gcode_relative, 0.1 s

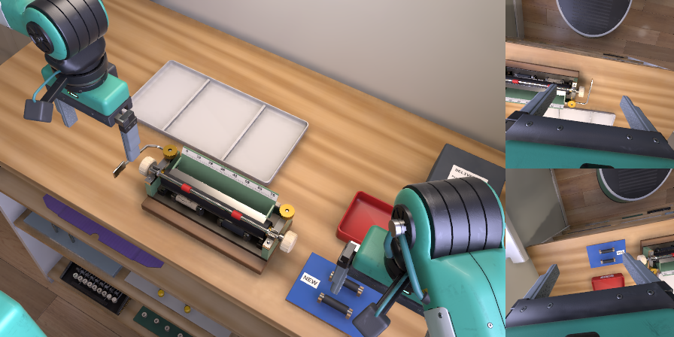R 390 -426 224, 0 0 -100, 0 100 0, 110. L 422 41 207, 0 0 -100, 0 100 0, 110. Base. Camera 102 -382 812, 52 27 -81, 51 -86 5

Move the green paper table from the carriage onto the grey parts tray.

T1 G91 G1 X3.8 Y1.7 Z-1.8 A0.0 B0.0 C-8.5 S70.0
T2 G91 G1 X9.2 Y-9.6 Z-2.4 A-0.2 B1.8 C-5.5 S70.0
